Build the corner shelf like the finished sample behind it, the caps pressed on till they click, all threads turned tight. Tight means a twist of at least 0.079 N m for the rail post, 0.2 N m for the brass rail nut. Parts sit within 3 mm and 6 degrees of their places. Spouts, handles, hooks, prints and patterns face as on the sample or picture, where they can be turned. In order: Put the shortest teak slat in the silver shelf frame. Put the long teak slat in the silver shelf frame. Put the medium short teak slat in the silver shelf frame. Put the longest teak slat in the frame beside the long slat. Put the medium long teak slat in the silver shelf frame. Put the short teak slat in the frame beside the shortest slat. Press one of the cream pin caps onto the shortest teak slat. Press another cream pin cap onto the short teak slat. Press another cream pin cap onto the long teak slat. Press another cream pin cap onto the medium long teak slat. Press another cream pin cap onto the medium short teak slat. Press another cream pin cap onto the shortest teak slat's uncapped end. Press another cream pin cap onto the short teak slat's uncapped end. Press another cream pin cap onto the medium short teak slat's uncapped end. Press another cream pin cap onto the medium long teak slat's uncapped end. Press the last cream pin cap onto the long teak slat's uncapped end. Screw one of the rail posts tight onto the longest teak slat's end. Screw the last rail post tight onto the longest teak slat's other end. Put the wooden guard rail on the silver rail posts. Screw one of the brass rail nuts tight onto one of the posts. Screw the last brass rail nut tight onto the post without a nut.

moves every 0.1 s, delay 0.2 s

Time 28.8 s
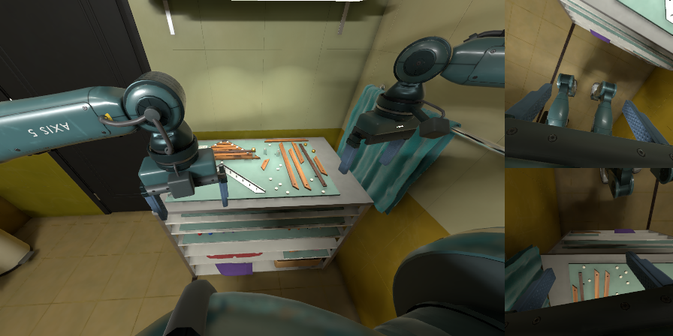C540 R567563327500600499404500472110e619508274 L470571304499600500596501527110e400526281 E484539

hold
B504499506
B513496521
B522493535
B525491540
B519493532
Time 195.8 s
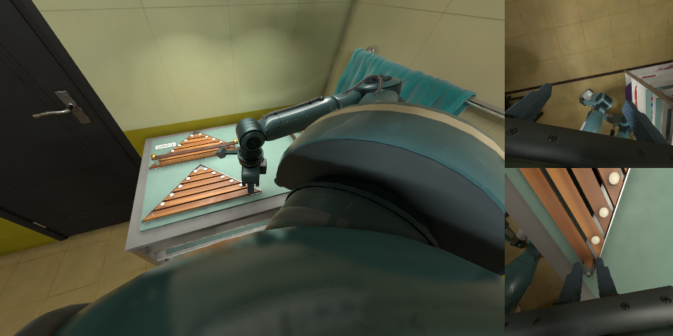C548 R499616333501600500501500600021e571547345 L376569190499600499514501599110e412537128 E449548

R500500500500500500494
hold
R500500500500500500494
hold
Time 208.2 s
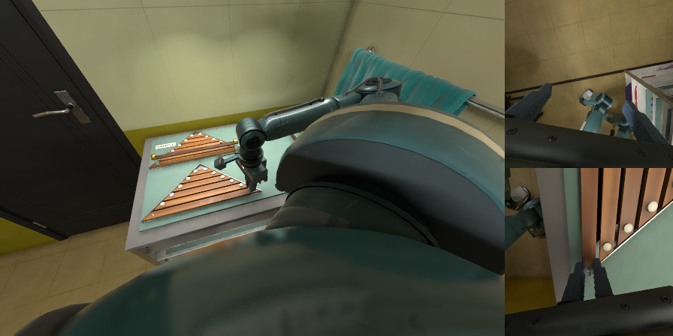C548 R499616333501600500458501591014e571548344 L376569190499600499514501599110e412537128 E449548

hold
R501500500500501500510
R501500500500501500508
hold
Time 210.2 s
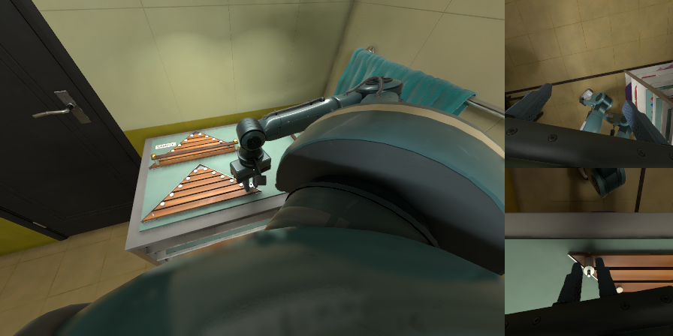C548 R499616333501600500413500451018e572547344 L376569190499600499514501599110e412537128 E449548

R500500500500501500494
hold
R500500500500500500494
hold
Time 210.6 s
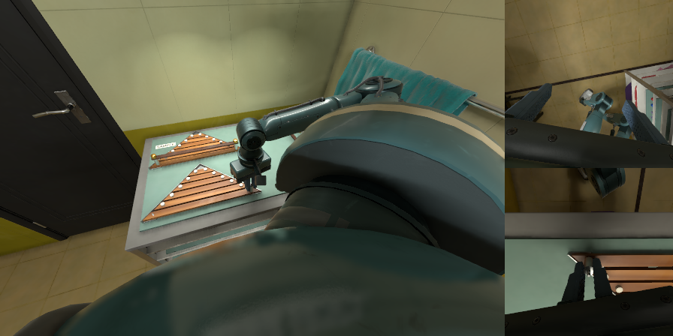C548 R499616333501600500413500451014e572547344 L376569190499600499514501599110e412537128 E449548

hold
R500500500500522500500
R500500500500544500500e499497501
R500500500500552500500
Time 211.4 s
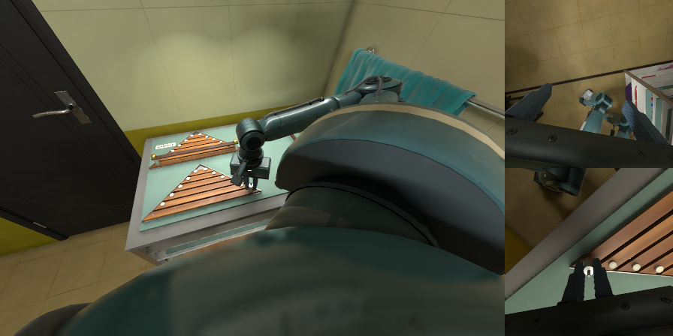C548 R499616333501600499403501525014e571547345 L376569190499600499514501599110e412537128 E449548

hold
R500500500501501500511
hold
hold
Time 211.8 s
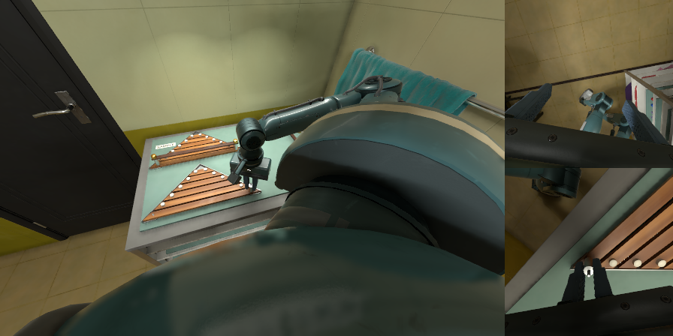C548 R499616333501600500404501527018e571547345 L376569190499600499514501599110e412537128 E449548

hold
hold
hold
R500493500
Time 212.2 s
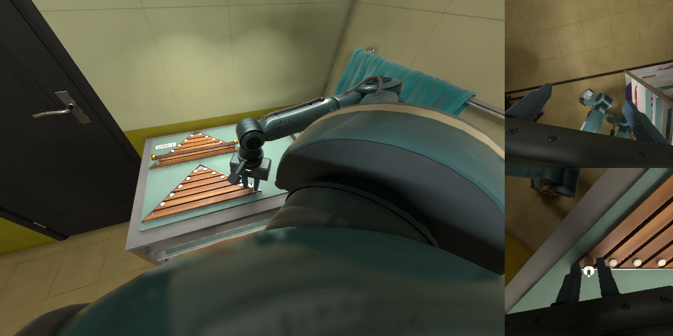C548 R499616333501600500404501527025e571547345 L376569190499600499514501599110e412537128 E449548

R500484501
R500473504500499500500
R500468511500496500507
R499477527500489500500
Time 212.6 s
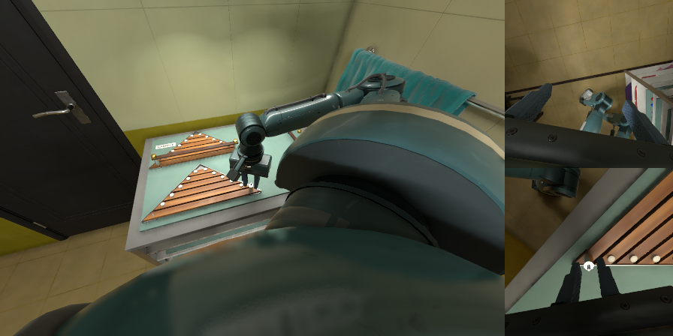C548 R499609333501600500404501527025e572545344 L376569190499600499514501599110e412537128 E449548

R497491543499481500500
R497499549499475500500
R497500550500471500500
R497500550501468500500
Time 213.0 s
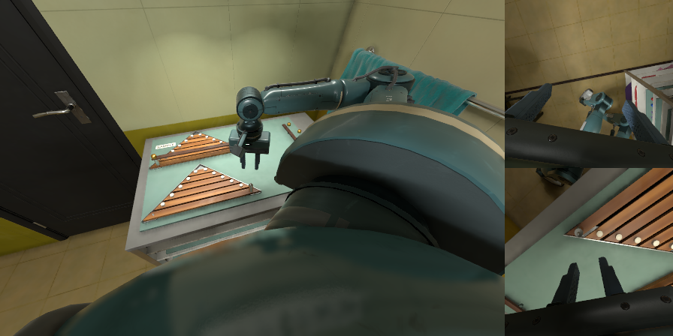C548 R499603350500600499400500501032e573543344 L376569190499600499514501599110e412537128 E449548

R497500550501465500500
R498500550501465500500
R497500550501466500500
R497500549501468500500
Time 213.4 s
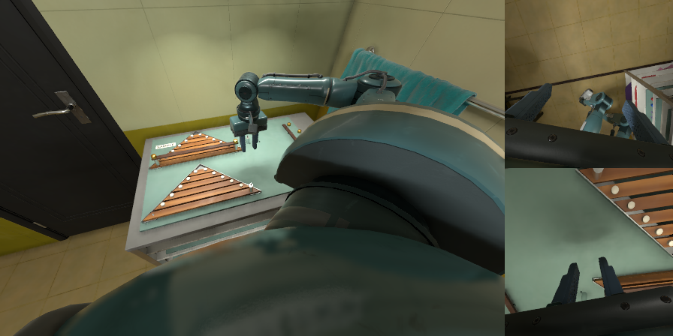C548 R498603372500600499412499452032e568547347 L376569190499600499514501599110e412537128 E449548

R497501549501471500500
R498503545501477500500
R498505537501483500500
R498508523501490499500
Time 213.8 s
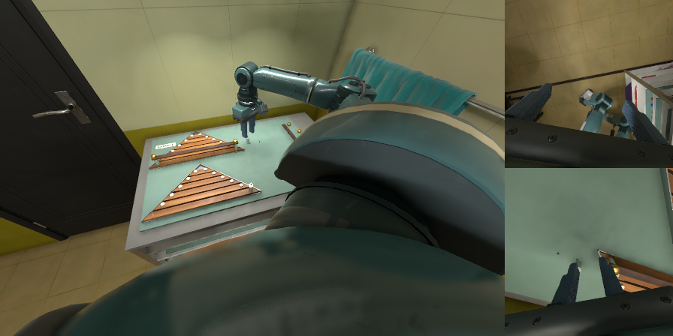C548 R497603393499600499441498420032e558552350 L376569190499600499514501599110e412537128 E449548

R499509511501496499500
R499506505
hold
hold
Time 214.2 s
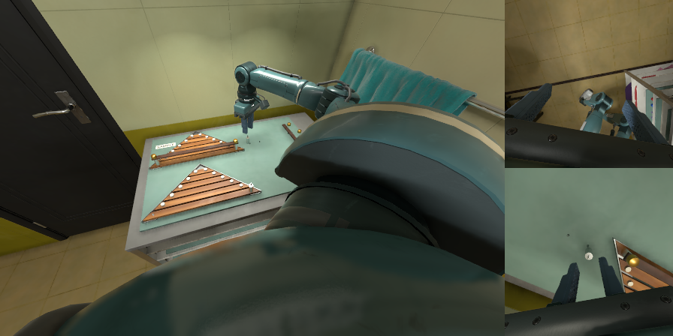C548 R496606400499600499448499414032e553554351 L376569190499600499514501599110e412537128 E449548

hold
R500505500
R500510500
R499517499
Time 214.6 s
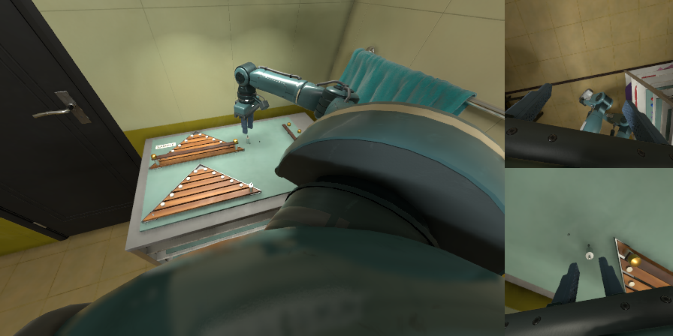C548 R496607400500600500448499415032e553555351 L376569190499600499514501599110e412537128 E449548

R499522499
R500522500e499502500
R500517500e499501500
R500511500
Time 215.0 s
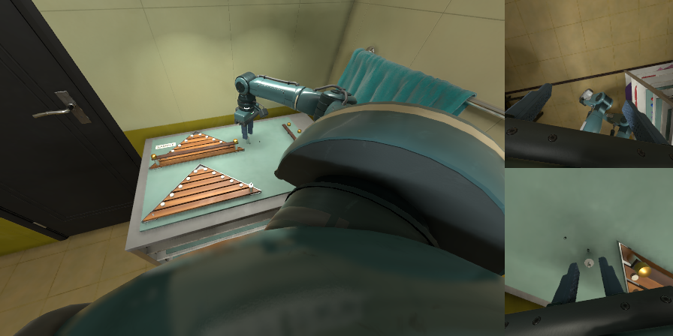C548 R496615400500600500448499415032e553556351 L376569190499600499514501599110e412537128 E449548

R500507500
R500503500
R500501500
R500500500500499500468
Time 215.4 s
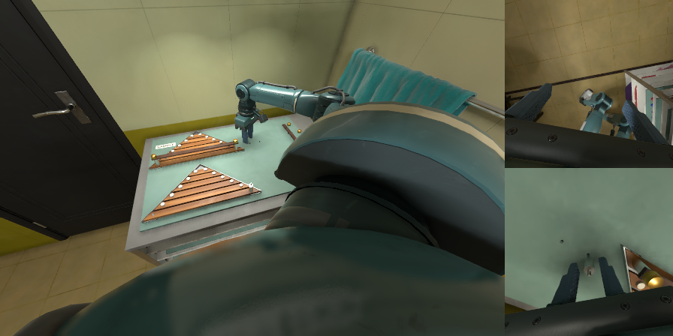C548 R496619400499600500448499415032e552557351 L376569190499600499514501599110e412537128 E449548

hold
hold
hold
hold
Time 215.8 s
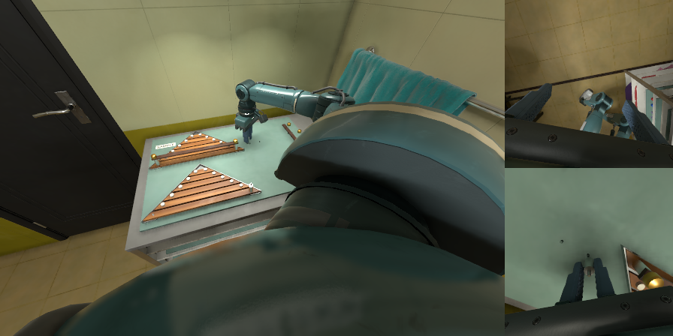C548 R496619400500600500449499414014e552557351 L376569190499600499514501599110e412537128 E449548

hold
hold
hold
R500491500
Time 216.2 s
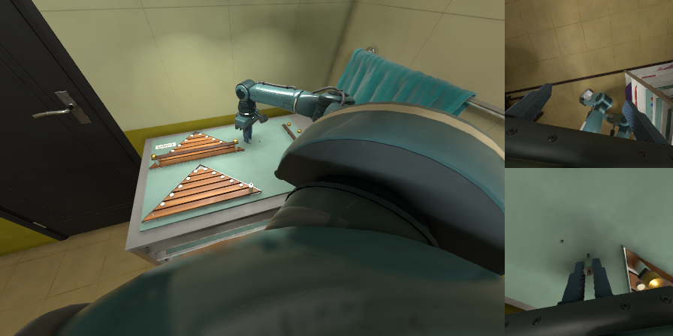C548 R496619400499600500449499414014e552557351 L376569190499600499514501599110e412537128 E449548

R500481500
R498467497
R493457492500497500500
R485460480500491500500
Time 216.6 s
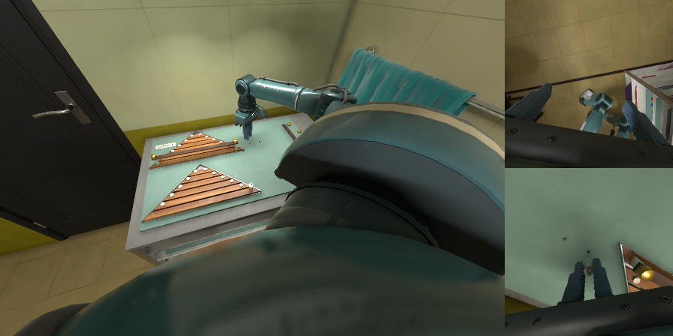C548 R496610400499600500449499414014e553555351 L376569190499600499514501599110e412537128 E449548

R476470469500486500500
R470482462500481500500
R468492459499476500500
R467498457499472500500
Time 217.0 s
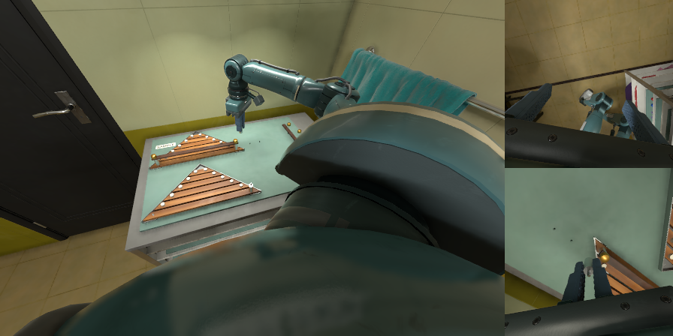C548 R486597387500600500468500405014e552553352 L376569190499600499514501599110e412537128 E449548

R466500457500470500500
R466500457500468500500
R466500457499467500500e472504503
R466500457499466500500
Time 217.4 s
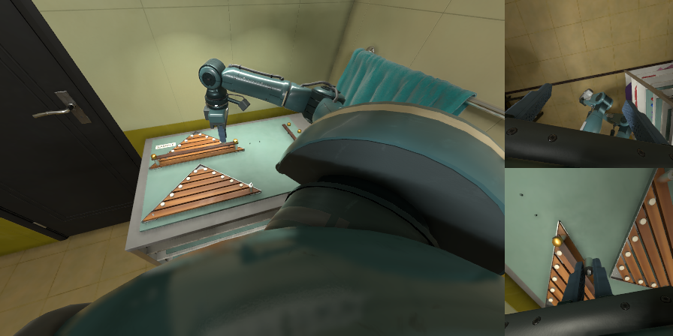C548 R471596368500600500513500401014e543556353 L376569190499600499514501599110e412537128 E449548

R467500457500465500500
R467501457500465500500
R466500457500465500500
R466500457500466500500e462495497
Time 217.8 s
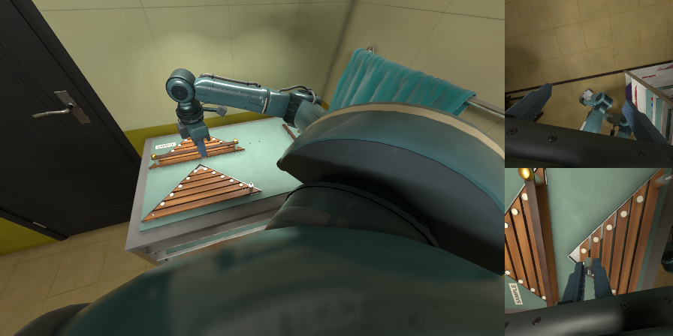C548 R456596350501600500562500422014e528558354 L376569190499600499514501599110e412537128 E449548

R467500457500468500500e461493495
R467500457500470500500e460497491
R467501458499472500500e459501487
R467505458499475501500
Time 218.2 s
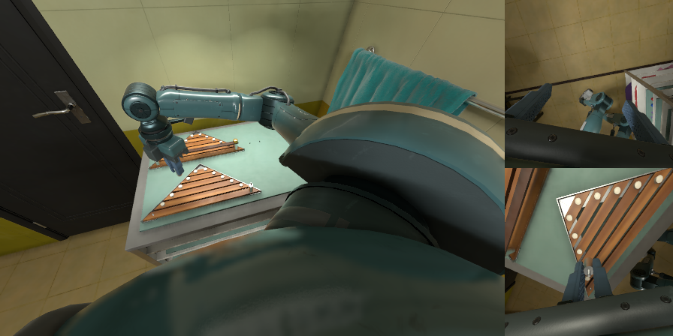C548 R441597331501600501592499462014e510557351 L376569190499600499514501599110e412537128 E449548

R468512460500478501500
R475522468500484500500
R482529477500491500500
R491526487500496501500
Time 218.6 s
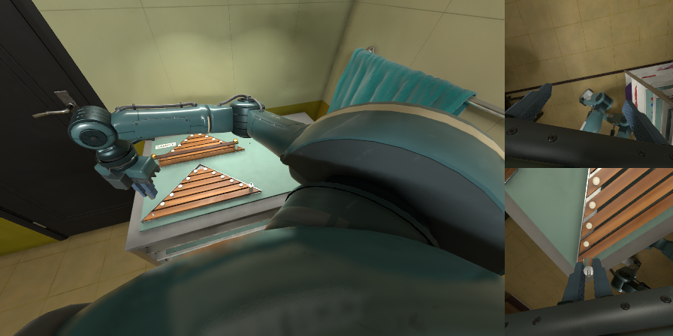C548 R427602314501600501600499494014e494560343 L376569190499600499514501599110e412537128 E449548

R497517495
R499508500
R500502500500500500500
hold
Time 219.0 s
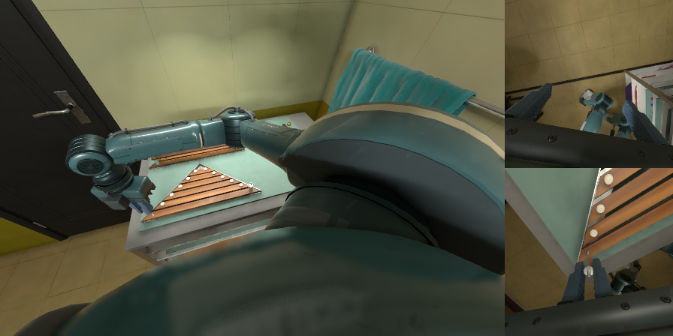C548 R424610311501600501600499498014e492563341 L376569190499600499514501599110e412537128 E449548

hold
R500504504
R500508506
R500509504
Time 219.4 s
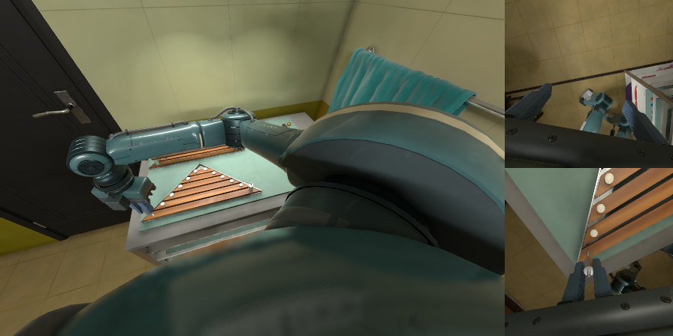C548 R424611311501600501600499498014e492564341 L376569190499600499514501599110e412537128 E449548

R500508501
R500508500
R500507500
hold
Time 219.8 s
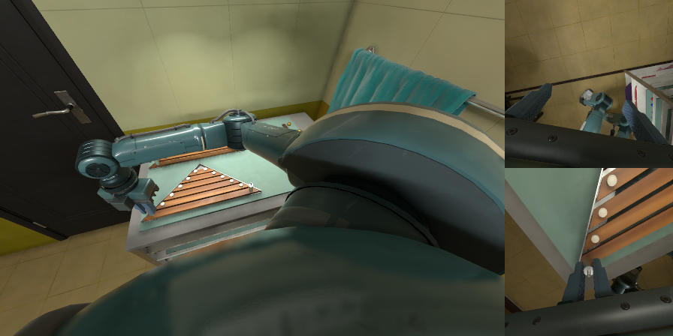C548 R424615312501600501600499498014e493565341 L376569190499600499514501599110e412537128 E449548

hold
R500502500500522500500
R500502501500543500500
R500502501500551500500
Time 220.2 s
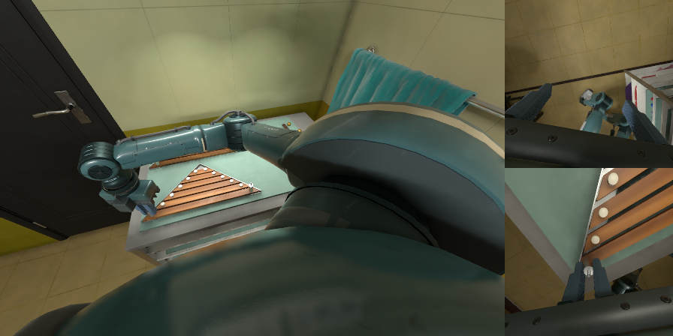C548 R424615312501600501599499485014e493566340 L376569190499600499514501599110e412537128 E449548

R500501501500552500500
R500501501500552501500e502508497
R500501501500552501500
R500501501500552501500
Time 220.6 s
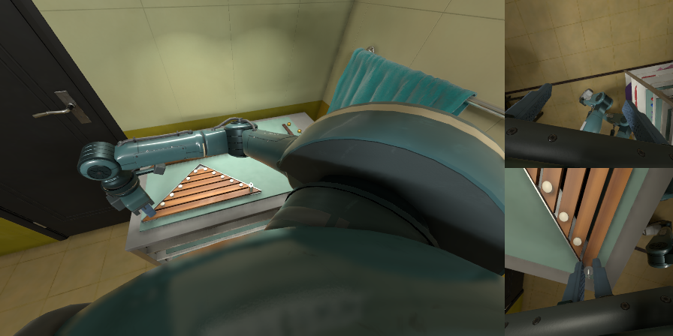C548 R424615312501600501561500420014e493570338 L376569190499600499514501599110e412537128 E449548

R500501501500552501500
R500501501500552501500
R500501501500553501500e501509495
R500501501500552501500e501501500
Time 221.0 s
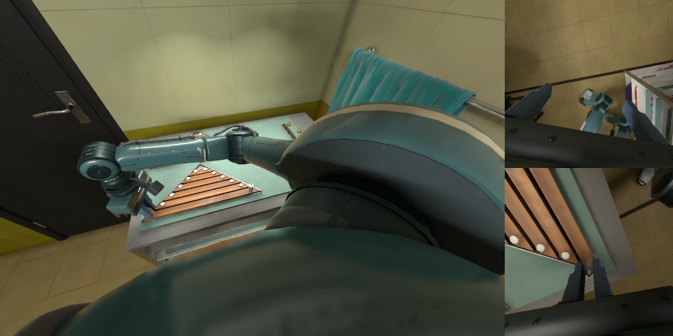C548 R424615312501600500487500401014e493575336 L376569190499600499514501599110e412537128 E449548

R500501501501552500500
R500501501501552500500e501501500
R500501501501552500500e501498502
R500501502501552500500e501501500
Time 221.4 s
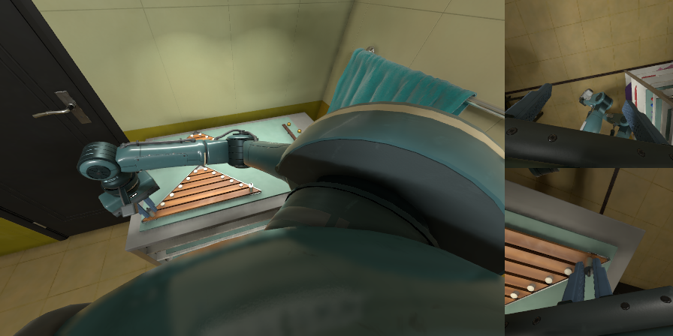C548 R424616312501600500420501439014e493576335 L376569190499600499514501599110e412537128 E449548

R500501502501552500500e501500500
R500501502501552500500e501499501
R500501501501548500500e500497502
R500501501501529500500
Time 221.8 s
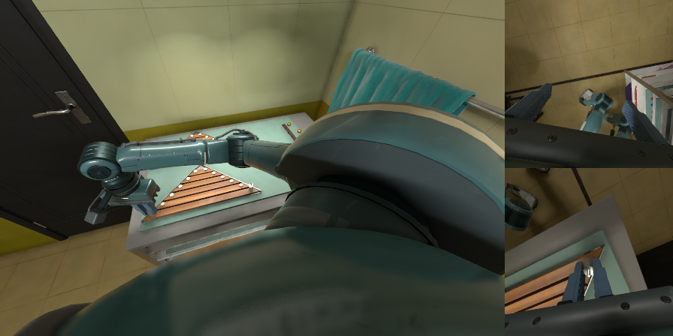C548 R424616312501600500401501514014e493576335 L376569190499600500514501599110e412537128 E449548

R500501501501510500500
hold
hold
R500501501501500500510
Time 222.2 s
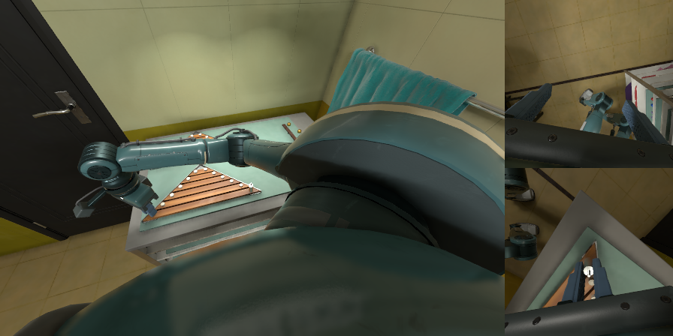C548 R424616312501600500408501540014e493576335 L376569190499600499514501599110e412537128 E449548

R500501501501500500508
hold
R500500500
R500500500500496500500
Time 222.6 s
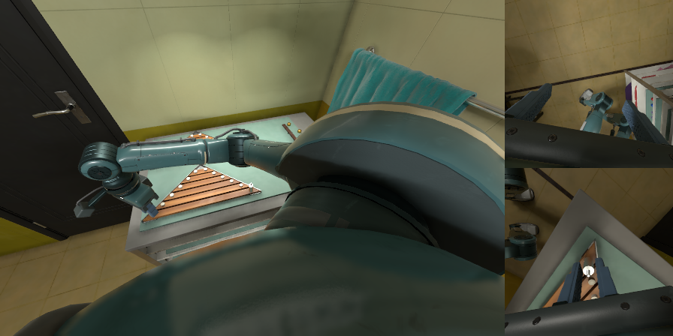C548 R424616312501600500408501540022e494576335 L376569190499600499514501599110e412537128 E449548

R500500500500477500500
R500500500500458500500
R500499500500449500500
R500500500500448500500e499487507
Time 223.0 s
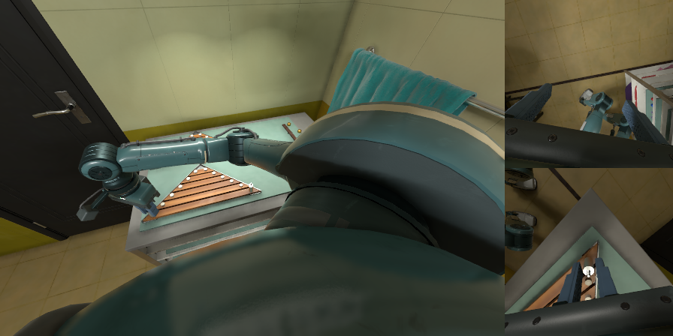C548 R424616312501600501400501507022e493574336 L376569190499600499514501599110e412537128 E449548

R500500500500448500500
R500500500500448500500
R500500500500447500500
R500500500500447499500
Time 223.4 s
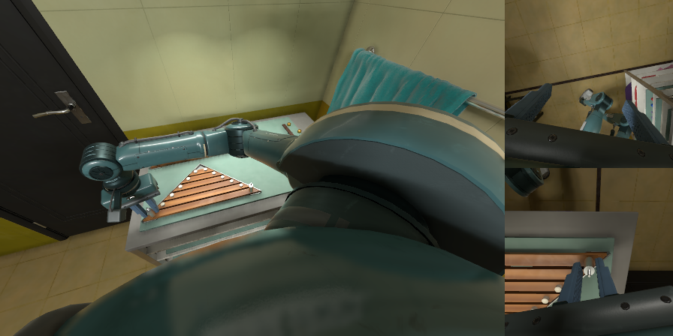C548 R424616312500600500425501434022e493569339 L376569190499600499514501599110e412537128 E449548

R500500500500448499500
R500500500500448500500
R500500500500448500500
R500500500500448500500e498489504
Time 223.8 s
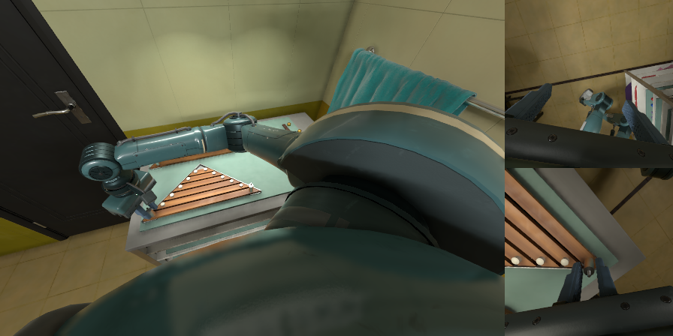C548 R424616313501600500496500400022e493566340 L376569190499600499514501599110e412537128 E449548

R500500500500448500500
R500499500500448500500
R500500499500448500500
R500500500500448500500
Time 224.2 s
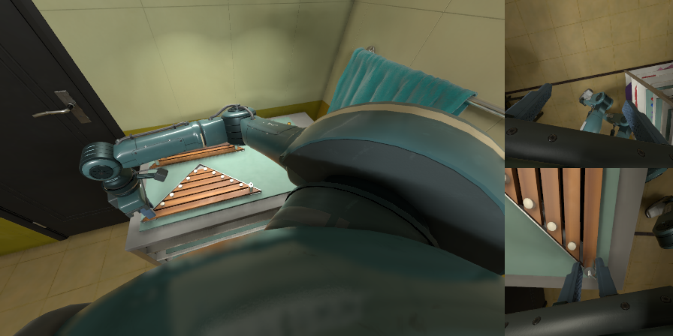C548 R424616313501600500569500427022e492561342 L376569190499600499514501599110e412537128 E449548

R499500500500448500500
R500500500500448500500
R500500500500448500500
R500500500501447500500
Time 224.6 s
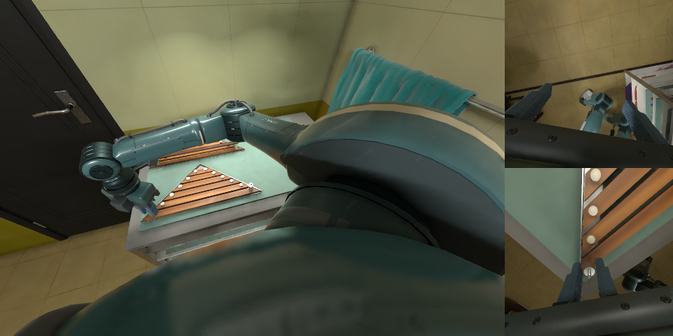C548 R424616312501600500600499499022e492559343 L376569190499600499514501599110e412537128 E449548

R500500500501447500500e498491501
R500500499500448500500
R500500500500448499500
R500500500500451499500
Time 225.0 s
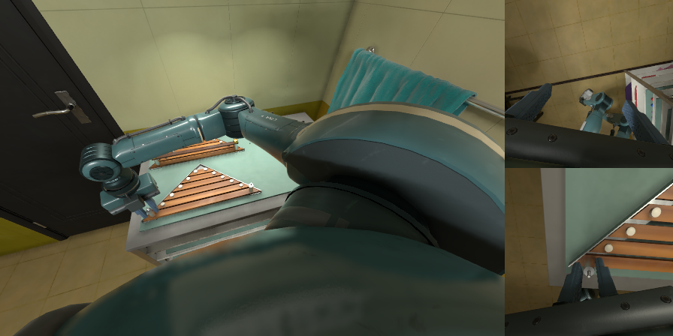C548 R424616312501600501570499571022e491556343 L376569190499600499514501599110e412537128 E449548

R500500500500470500500
hold
R500500500500499500500
R500500500500500500492
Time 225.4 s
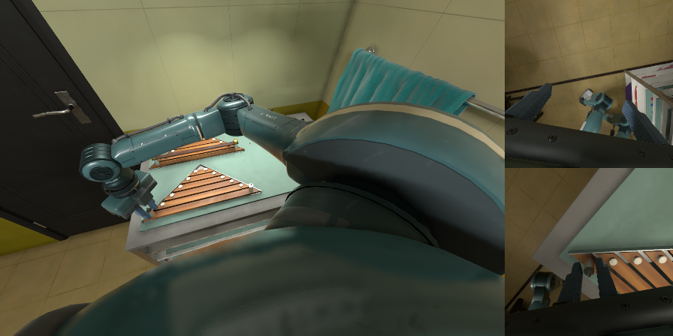C548 R425616312501600501531499595022e491555343 L376570190499600499514501599110e412537128 E449548

hold
R500500500500500500492
R500500500500500500494
hold
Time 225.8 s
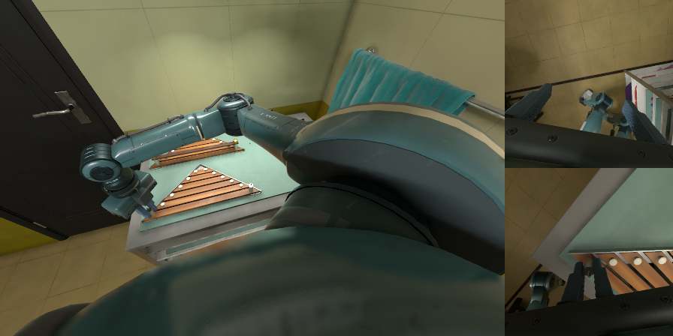C548 R424616312501600501530499595015e491555343 L376570190499600499514501599110e412537128 E449548

R500500500500500500494
hold
hold
R500500500500522500500
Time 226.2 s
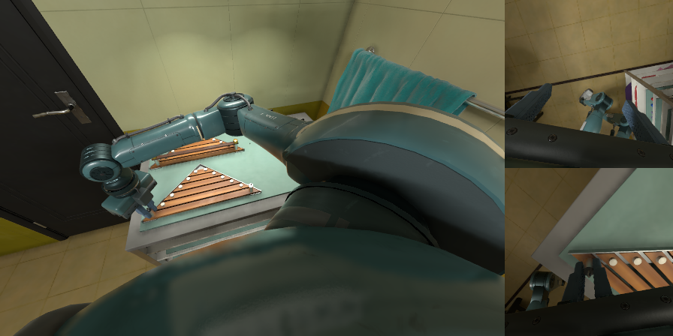C548 R424616312501600501530499595014e491555343 L376570190499600499514501599110e412537128 E449548

R500500500500544500500
R500500500500551500500e501503500
R500500500500552501500
R500500500500552501500
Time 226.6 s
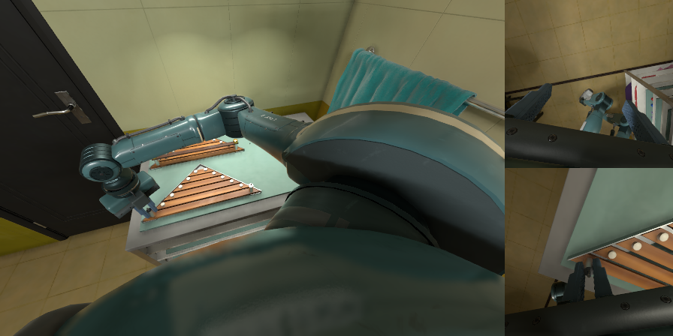C548 R425616312501600501574499567014e491556343 L376570190499600499514501599110e412538128 E449548

R500500500500552501500
R500499500500552501500e501504499
R500499500500552501500
R500499500500552501500
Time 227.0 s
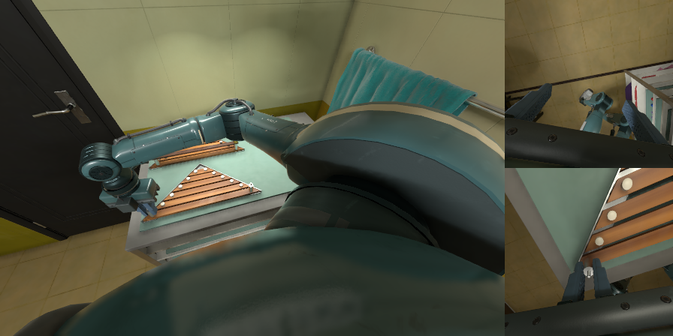C548 R425616312501600500600499494014e492559342 L376569190499600499514501599110e412537128 E449548

R500499500500552501500
R500499500500552501500e501505499
R500499500500551501500
R500499500500552501500
